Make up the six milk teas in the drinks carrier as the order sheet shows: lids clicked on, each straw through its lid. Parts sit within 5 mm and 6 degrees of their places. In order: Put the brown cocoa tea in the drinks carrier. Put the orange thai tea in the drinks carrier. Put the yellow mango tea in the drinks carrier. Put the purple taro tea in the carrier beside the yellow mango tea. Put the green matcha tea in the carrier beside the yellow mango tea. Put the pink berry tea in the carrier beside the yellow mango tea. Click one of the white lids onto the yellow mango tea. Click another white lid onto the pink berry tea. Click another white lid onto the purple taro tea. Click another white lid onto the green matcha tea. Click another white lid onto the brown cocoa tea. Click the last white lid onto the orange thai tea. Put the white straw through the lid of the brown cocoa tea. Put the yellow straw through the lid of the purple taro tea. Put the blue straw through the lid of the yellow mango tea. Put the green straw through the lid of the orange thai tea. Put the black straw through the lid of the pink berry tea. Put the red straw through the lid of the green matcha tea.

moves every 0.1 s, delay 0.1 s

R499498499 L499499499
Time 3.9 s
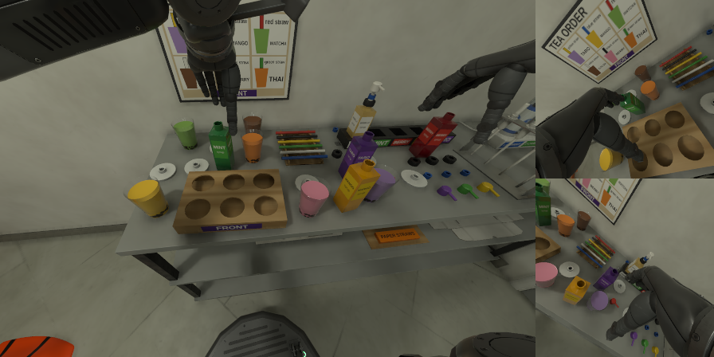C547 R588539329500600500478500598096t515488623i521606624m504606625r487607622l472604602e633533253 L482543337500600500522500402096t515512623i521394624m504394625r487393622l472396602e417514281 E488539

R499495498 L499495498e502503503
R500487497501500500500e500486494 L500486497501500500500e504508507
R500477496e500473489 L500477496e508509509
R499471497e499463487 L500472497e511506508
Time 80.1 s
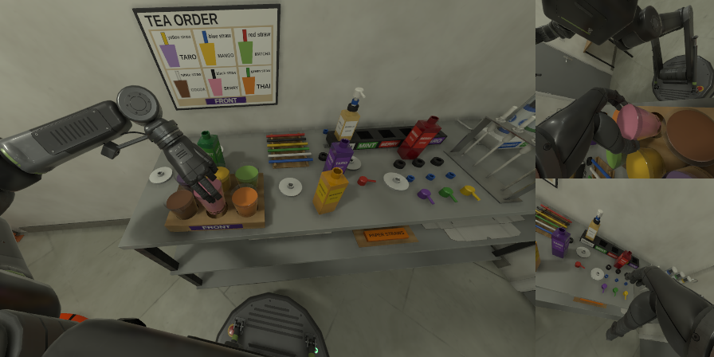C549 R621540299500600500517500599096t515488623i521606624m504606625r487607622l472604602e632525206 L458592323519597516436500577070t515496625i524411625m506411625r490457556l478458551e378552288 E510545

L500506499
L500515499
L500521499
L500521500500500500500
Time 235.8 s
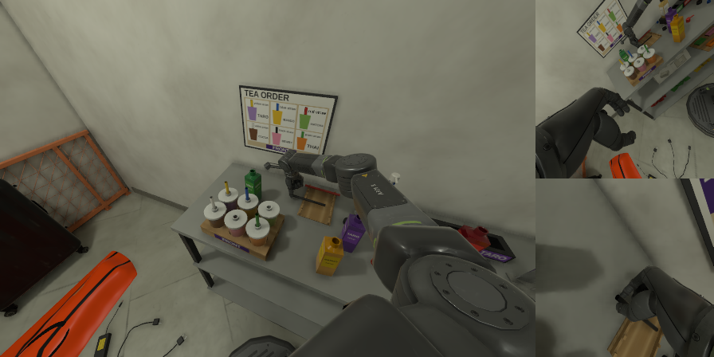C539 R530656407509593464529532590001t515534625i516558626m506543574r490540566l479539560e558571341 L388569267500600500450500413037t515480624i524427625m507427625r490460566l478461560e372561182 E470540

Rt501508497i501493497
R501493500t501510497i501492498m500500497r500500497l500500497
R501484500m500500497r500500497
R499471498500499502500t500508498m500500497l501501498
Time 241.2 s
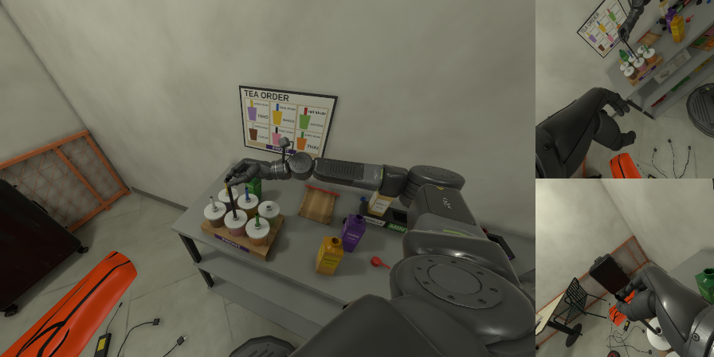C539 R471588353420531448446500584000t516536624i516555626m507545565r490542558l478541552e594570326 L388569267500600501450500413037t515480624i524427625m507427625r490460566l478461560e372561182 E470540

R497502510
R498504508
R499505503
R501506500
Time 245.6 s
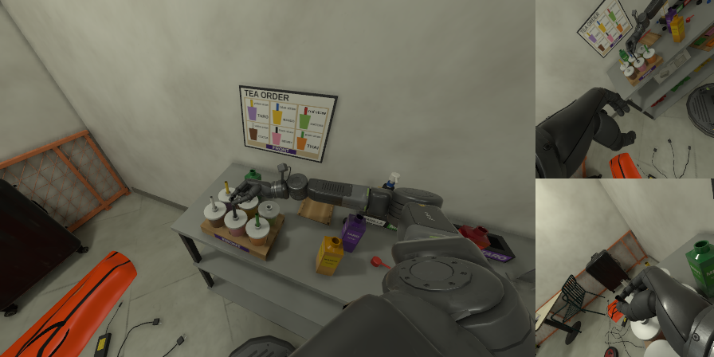C539 R471612355420529447446503584000t515536624i516555626m507545565r490542558l478541552e591584323 L388569267500600500450500413037t515480624i524427625m507427625r490460566l478461560e372561182 E470540

R500517500
R501511500
R501508500e498509496
Re498506497
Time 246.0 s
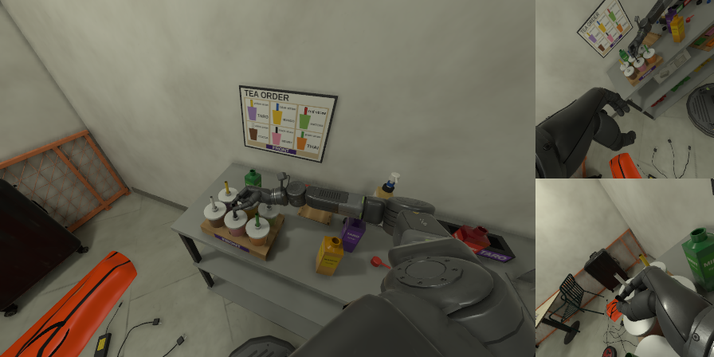C539 R471619355420529447446503584000t515536624i516555626m507545565r490542558l478541552e589590321 L388569267500600501450501413037t515480624i524427625m507427625r490460566l478461560e372561182 E470540

R500501500
hold
hold
hold
Rt501504499i501496499
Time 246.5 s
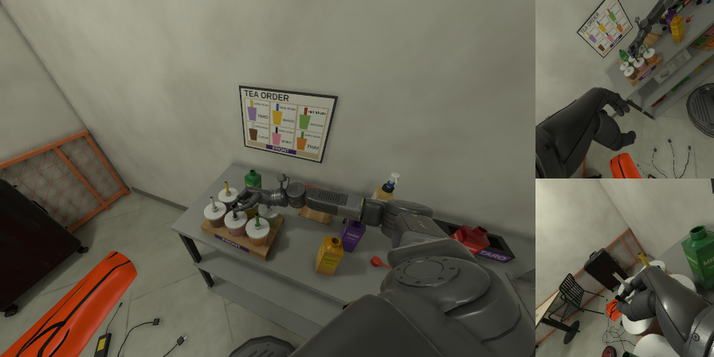C539 R471620355420529447446503584000t515536624i516555626m507545565r490542558l478541552e588592321 L388569267500600501450500413037t515480624i524427625m507427625r490460566l478461560e372561182 E470540

Rt499500500i500499500
Rt500499500i500501500
Rt500498500i500501500
Rt500498500i499502500
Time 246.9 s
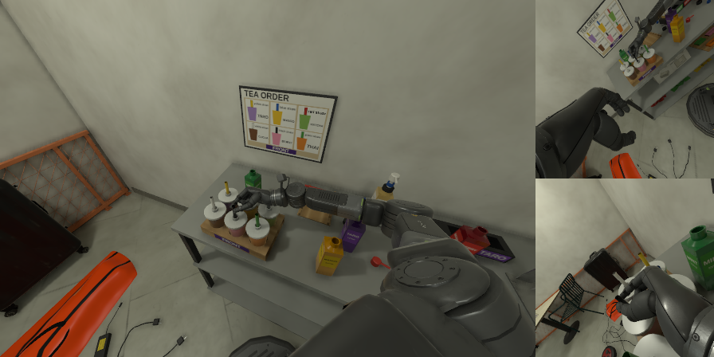C539 R471620355420529447446503584001t515535625i516557626m507545565r490542558l478541552e588592321 L388569267500600500450500413037t515480624i524427625m507427625r490460566l478461560e372561182 E470540

Rt500497500i499503500
R501499500500500499500t500493500i499509499m500500502r500500502l500499502
R501498500t500494500m500501504l500500503
R500489500500500500500t500497500m500499506r500499506l500499504
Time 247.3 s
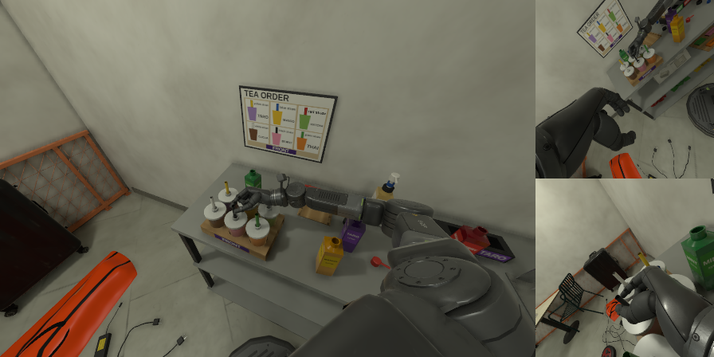C539 R471620355420529447446504584009t515529625i515562626m507545566r490542559l478541553e588592321 L388569267500600500450500413037t515480624i524427625m507427625r490460566l478461560e372561182 E470540

R501479500i500502500m500500504
R505470503501501499500r500499504
R510469506501502495500m499500502l500500502
R519479513501504490500r500500502
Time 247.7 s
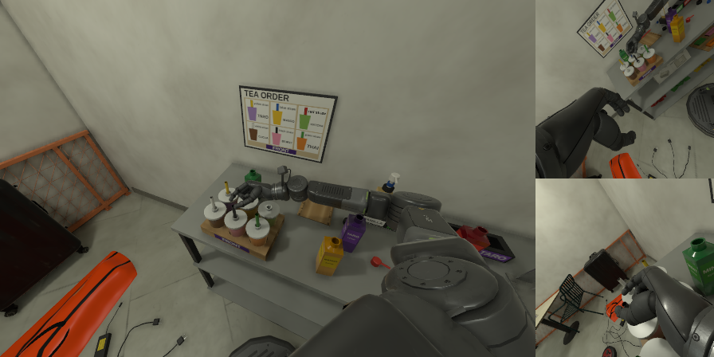C539 R472613356420530448446504584013t515528625i515566625m507545571r490541564l478540556e591587322 L388569267500600500450500413037t515480624i524427625m507427625r490460566l478461560e372561182 E470540

R528491520501507486500m500500502
R534501525501509484500m500500502l501500501
R535506526501509483500
R535510527502509482500i500499500m500499501
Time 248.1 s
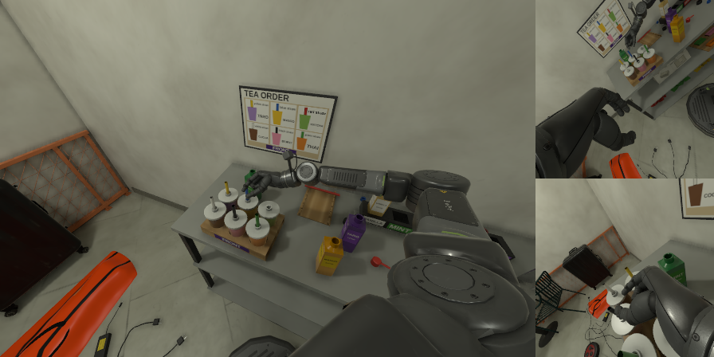C539 R484609365423547456457512589013t515528625i515567625m506544573r490541566l478540558e597571324 L388569267500600501450500413037t515480624i524427625m507427625r490460566l478461560e372561182 E470540

R534510527502509482500l500499501
R532511527502509483500
R531511527502509483500
R532512527502509482500
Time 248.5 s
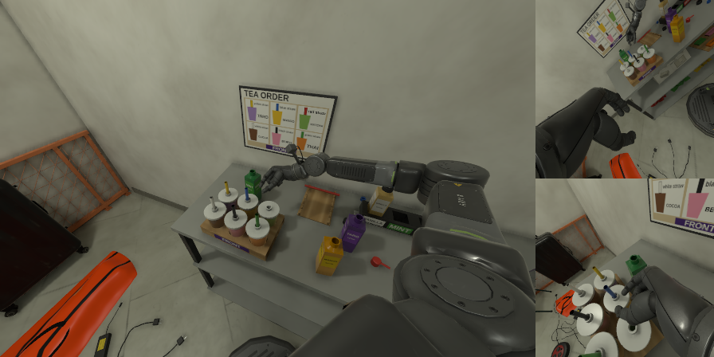C539 R498615376432566467472518594012t515528625i515566625m506543574r490541566l478539559e599564323 L388569267500600500450500413037t515480624i524427625m507427625r490460566l478461560e372561182 E470540

R531511527502509482500
R531512528501509482500l501500500e495495505
R530512528502509482500e493494507
R530513527502509482500
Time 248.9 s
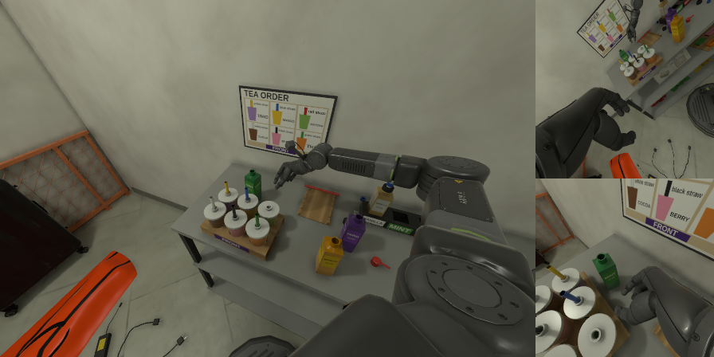C539 R511620388447582476489521597012t515528625i515566625m506543574r490541566l479539559e599562324 L388569267500600500450500413037t515480624i524427625m507427625r490460566l478461560e372561182 E470540

R529513527502509482500
R529513528502509482500
R529513528502509482500
R529513528502509482500
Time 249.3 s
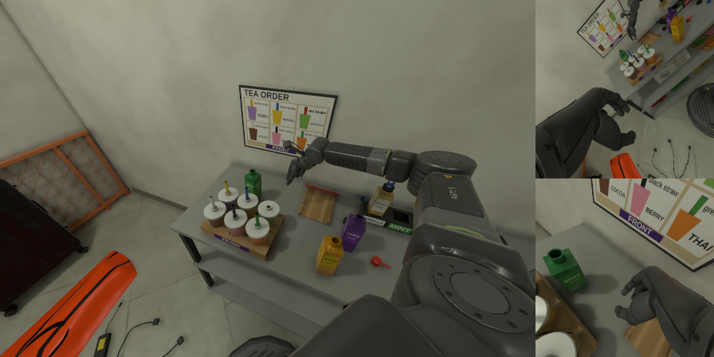C539 R524626400467593484507519598012t515528625i515566625m506543574r490541566l479539559e595561328 L388569267500600501450500413037t515480624i524427625m507427625r490460566l478461560e372561182 E470540

R529514528502509483500
R530514528502509483500
R530515528502510482500
R529516528502509482500
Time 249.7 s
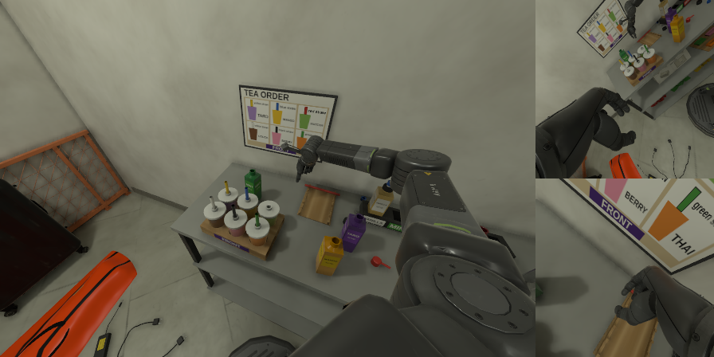C539 R535632410486598489521514597012t515528625i515566625m506543574r490541566l479539559e587562332 L388569267500600500450500413037t515480624i524427625m507427625r490460566l478461560e372561182 E470540

R528518527502509482500e468507513
R527525526502508483500e462511514
R524531524502508485500
R516533515502505490500
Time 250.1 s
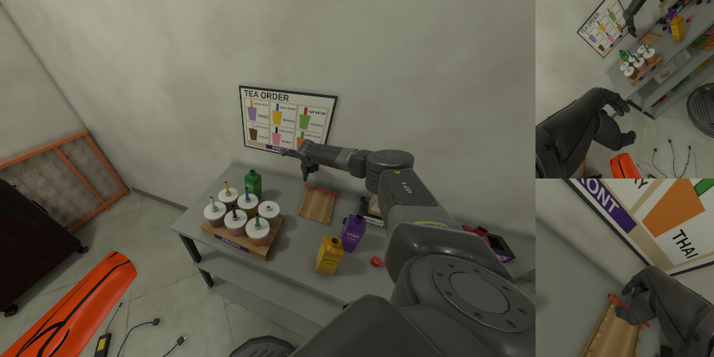C539 R549642423511599492537504593012t515528625i515566625m506543574r490541566l479539559e574566338 L388569267500600501450500413037t515480624i524427625m507427625r490460566l478461560e372561182 E470540

R507527506
R502515501501500499500
hold
hold
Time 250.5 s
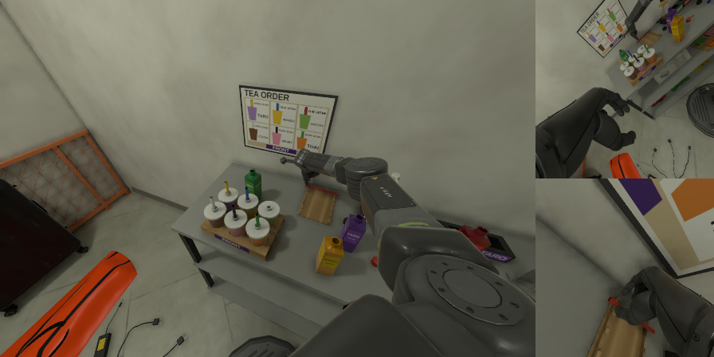C539 R553651426517598492540500592012t515528625i515566625m506543574r490541566l479539559e564573339 L388569267500600500450500413037t515480624i524427625m507427625r490460566l478461560e372561182 E470540

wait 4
R500499499
hold
hold
R499503499500501500500
R498508499
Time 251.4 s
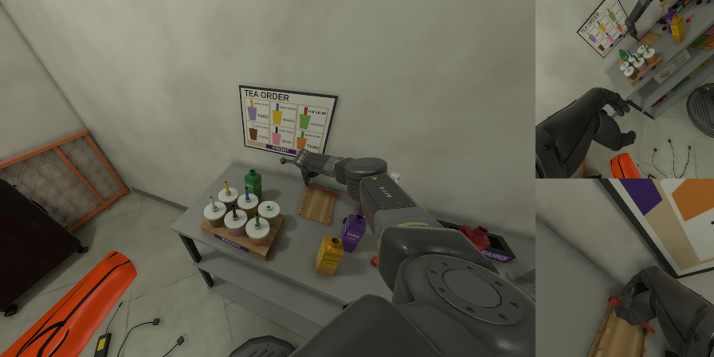C539 R552651426517598493540500592012t515528625i515566625m506543574r490541566l479539559e564573339 L388569267500600500450500413037t515480624i524427625m507427625r490460566l478461560e372561182 E470540

R498511499
R500510500
R500510499
R500509499
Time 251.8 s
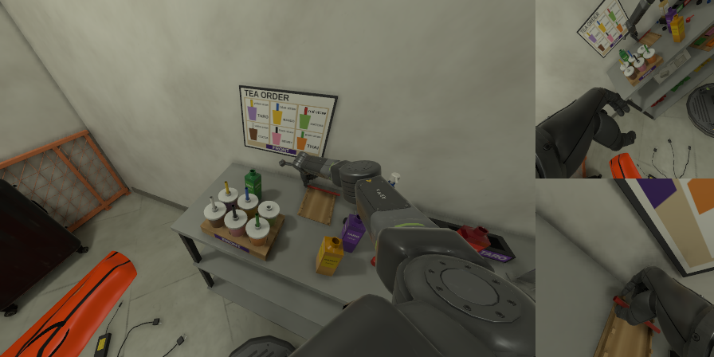C539 R552655426517598492541500591012t515528625i515566625m506543574r490541566l479539559e561576339 L388569267500600500450500413037t515480624i524427625m507427625r490460566l478461560e372561182 E470540

R501505499500500499500
hold
hold
hold
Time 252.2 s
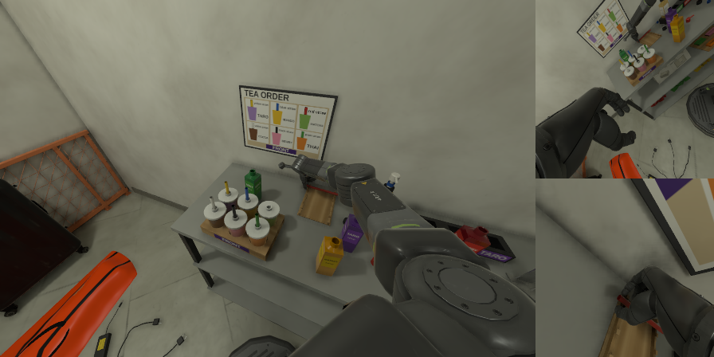C539 R552658426518598492541500591012t515528625i515566625m506543574r490541566l479539559e559578339 L388569267500600500450500413037t515480624i524427625m507427625r490460566l478461560e372561182 E470540

hold
hold
R501499500
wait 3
R501498499t500503500i500497500
Rt500506500i500495500
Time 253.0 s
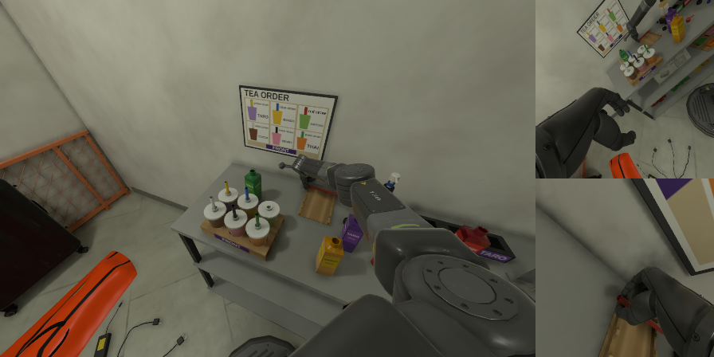C539 R552658426518598492541500591012t515528625i515566625m506543574r490541566l479539559e559578339 L388569267500600500450500413037t515480624i524427625m507427625r490460566l478461560e372561182 E470540

Ri500495500
Rt500505500i500495500
Rt500505500i501495500
Rt500505500i501494500
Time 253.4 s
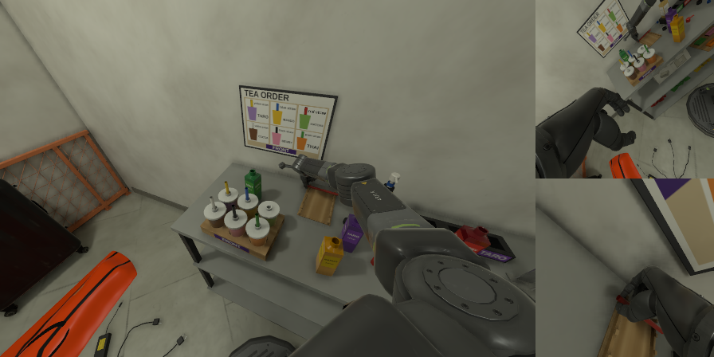C539 R552657426518598492541500591003t515534625i515560626m506543574r490541566l479539559e559578339 L388569267500600500450500413037t515480624i524427625m507427625r490460566l478461560e372561182 E470540

Rt500502499i500497499
Rt501506497i501493497m500500498r500500498l500500499
R500498499t501508497i501493497m500500497r500500497l500500497
R500489499t501509498i501493498m500500497
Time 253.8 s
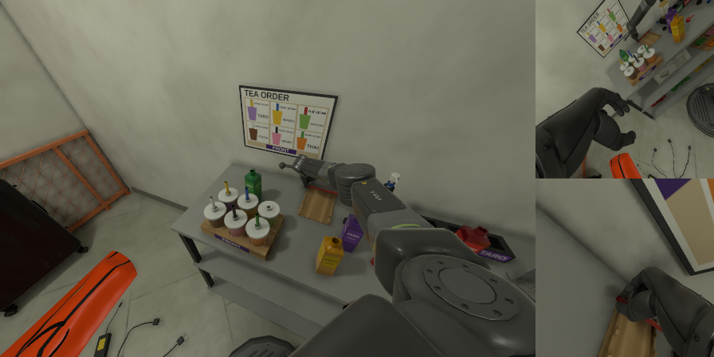C539 R552657426518598492541500591001t515535624i516558625m506543573r490541566l479539559e559578339 L388569267500600500450500413037t515480624i524427625m507427625r490460566l478461560e372561182 E470540

R500477499500500501500m500500497r500500497l501501497
R498464495499498504500m500500497r500500497
R495457490497495508500m500500497l501501498e536471498
R491458485496492512500m500500497r500500497l500500498
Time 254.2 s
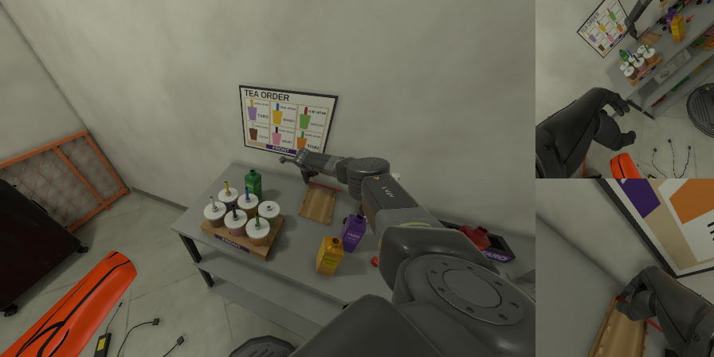C539 R551650425516598492540501592000t516536625i516557625m506544569r490540562l479540555e565573339 L388569267500600500450500413037t515480624i524427625m507427625r490460566l478461560e372561182 E470540

R488465482495489514500
R486471481494488516500m500500497r500501498l500501498
R485473481494488517500
R485475481494489516500
